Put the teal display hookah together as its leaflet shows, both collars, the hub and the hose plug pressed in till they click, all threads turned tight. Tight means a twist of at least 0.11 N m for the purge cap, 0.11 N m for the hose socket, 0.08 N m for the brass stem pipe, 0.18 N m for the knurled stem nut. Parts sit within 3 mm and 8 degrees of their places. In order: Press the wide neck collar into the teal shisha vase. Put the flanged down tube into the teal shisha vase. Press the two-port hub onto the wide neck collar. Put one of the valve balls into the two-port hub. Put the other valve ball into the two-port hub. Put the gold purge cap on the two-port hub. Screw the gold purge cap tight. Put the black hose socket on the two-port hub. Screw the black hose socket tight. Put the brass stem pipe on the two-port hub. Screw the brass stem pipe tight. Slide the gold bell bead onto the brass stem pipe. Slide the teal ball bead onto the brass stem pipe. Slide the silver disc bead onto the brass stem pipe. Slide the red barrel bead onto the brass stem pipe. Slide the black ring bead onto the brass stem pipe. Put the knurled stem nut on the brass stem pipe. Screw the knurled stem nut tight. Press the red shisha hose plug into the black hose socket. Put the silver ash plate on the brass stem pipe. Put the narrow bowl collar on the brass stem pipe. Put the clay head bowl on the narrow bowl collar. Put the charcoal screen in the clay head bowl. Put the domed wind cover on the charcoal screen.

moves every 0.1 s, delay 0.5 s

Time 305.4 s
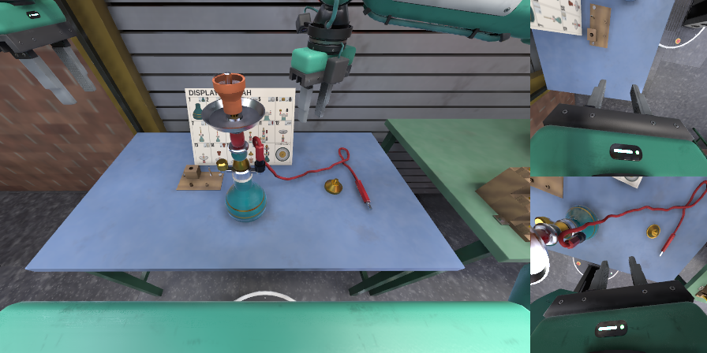C548 R525557346500600500588500548037e609510307 L405538341501600500498500400046e348512273 E500548

R528544509e518525495
R528544509e517523494
R528544508
R528545508501500500500
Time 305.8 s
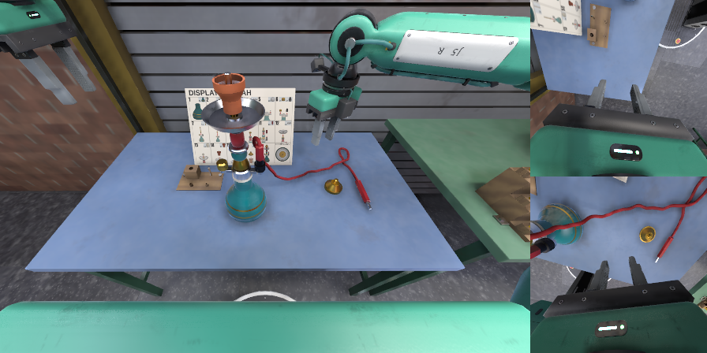C548 R537577350500600499588500548037e618520306 L405538341501600500498500400046e348512273 E500548

R528544509
R527543509
R524537507
R518527505
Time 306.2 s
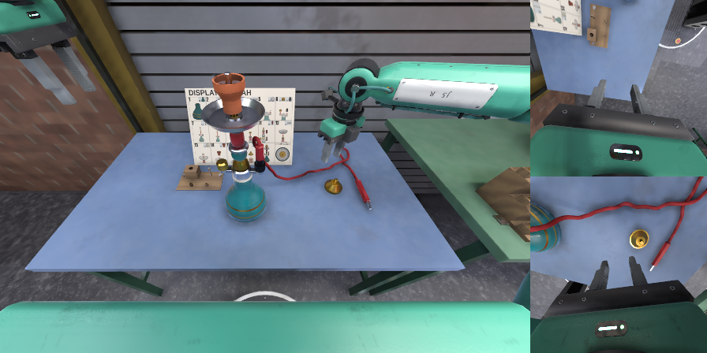C548 R548596353500600499587500549037e626530303 L405538341501600500498500400046e348512273 E500548

R510515503e502505499
R504506500
hold
hold
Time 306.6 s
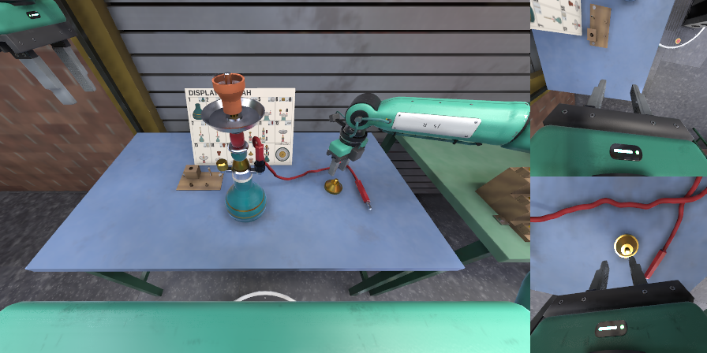C548 R560614357500600500587500549037e631540300 L405538341501600500498500400046e348512273 E500548

hold
hold
hold
R499499500
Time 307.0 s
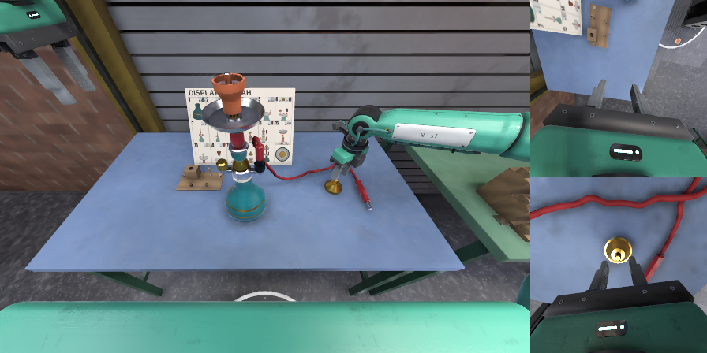C548 R562618357500600500587500549037e632541299 L405538341501600500498500400046e348512273 E500548

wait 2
R500499499
hold
R500500499
R500507499
R500515499
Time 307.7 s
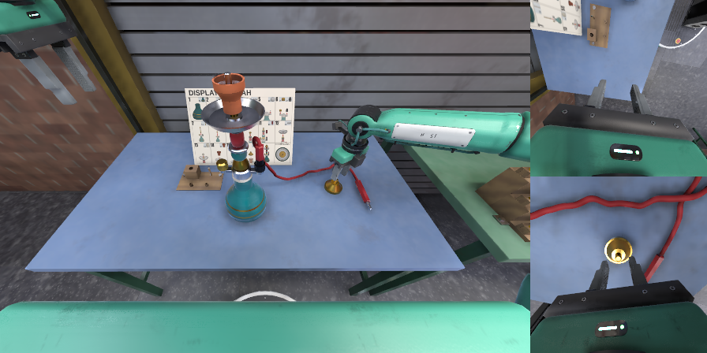C548 R562618358500600500587500549037e631541300 L405538341501600500498500400046e348512273 E500548

R500517500
R500514500
R500507499
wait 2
R500499499500500500462
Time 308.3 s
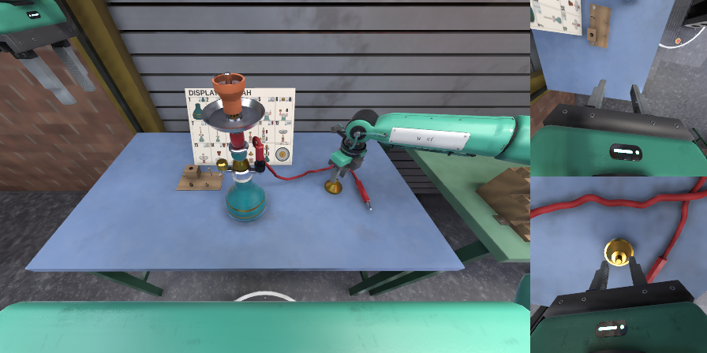C548 R562623358500600500587500549037e631544301 L405538341501600500498500400046e348512273 E500548

hold
hold
hold
R501497499
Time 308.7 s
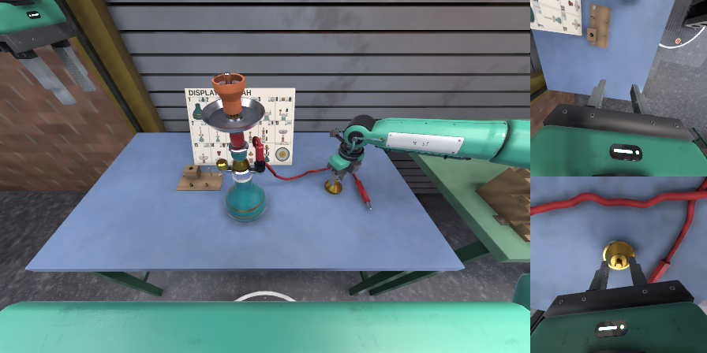C548 R562625358500600500587500549037e631545301 L405538341501600500498500400046e348512273 E500548

R500486499
R497472499
R489460499e495482502
R481453498e490478506
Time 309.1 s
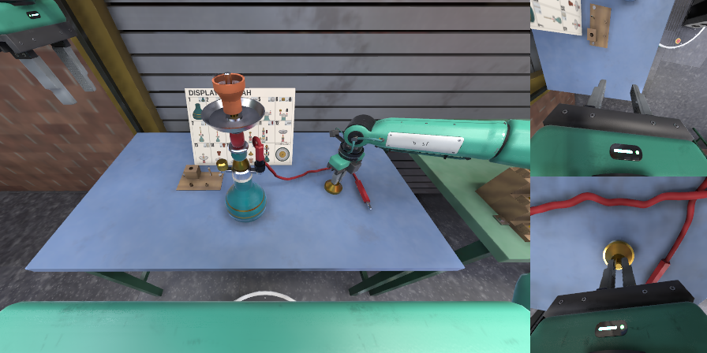C548 R562625357500600500587500549012e631545301 L405538341501600500498500400046e348512273 E500548

R477449498e486475508
R476449498
R477450499
R477450499
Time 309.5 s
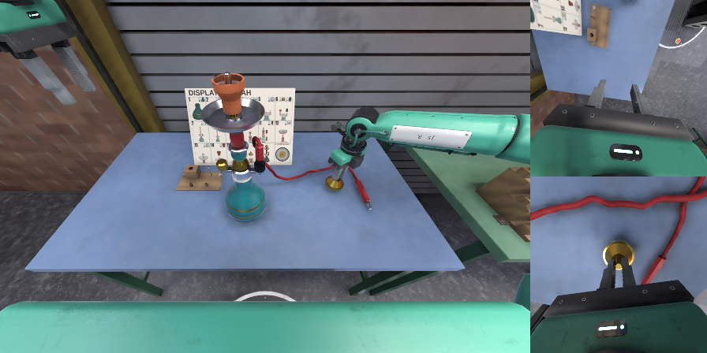C548 R560616358500600500587500548012e631540300 L405538341501600500498500400046e348512273 E500548

R477450498
R476450498
R477450498e479474506
R477450498e478473505
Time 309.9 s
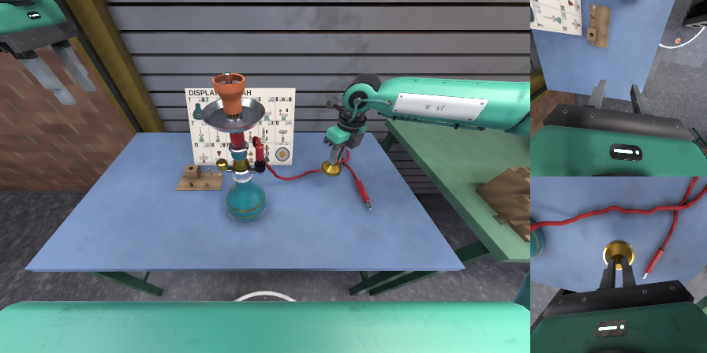C548 R550594358500600500587500548012e625530303 L405538341501600500498500400046e348512273 E500548

R477450498e477475505
R477451498
R477450498
R477450498
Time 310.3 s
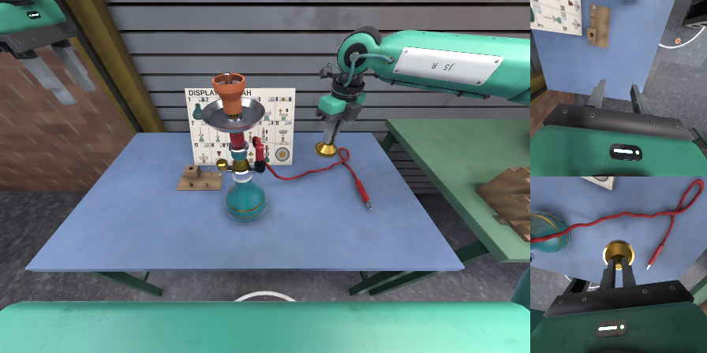C548 R540573357500600500588500548012e617520306 L405538341501600500498500400046e348512273 E500548

R476451497
R474453496
R470455494e466476501
R468457492e464476500
